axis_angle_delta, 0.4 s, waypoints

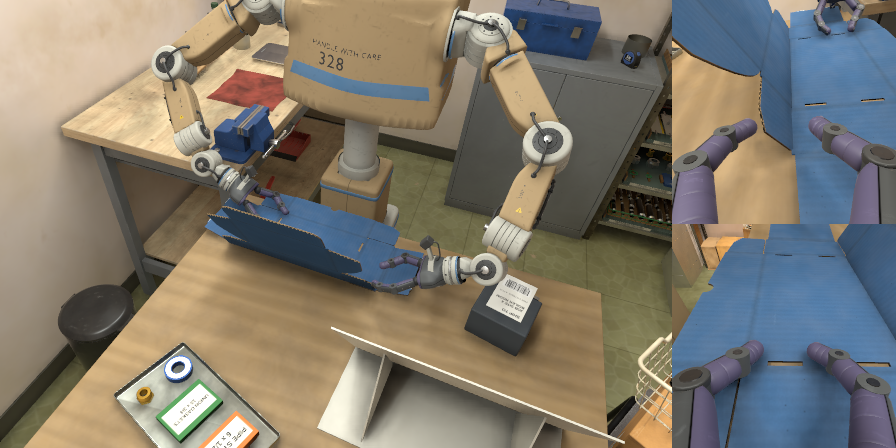R 304 -120 19, 4 89 -45, 100 -4 0, 38, tips 0 -26 146, 0 28 147. L 434 201 69, 5 -91 -42, -100 -1 -9, 45, tips 0 30 146, 0 -32 147. Base. Camera 1158 334 887, -69 -24 -68, -36 93 4

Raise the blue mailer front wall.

right position: 4.3 5.7 2.2; rotation: -1.00 0.06 0.02 5.7; gripper: 3.7; thumb: 0.0 -0.1 0.1; index: 0.0 -0.1 0.0
left position: -7.3 2.8 2.7; rotation: 0.52 -0.86 -0.02 11.1; gripper: 4.4; thumb: 0.0 0.0 0.0; index: 0.0 0.2 -0.1
base: 0.0 0.0 0.0
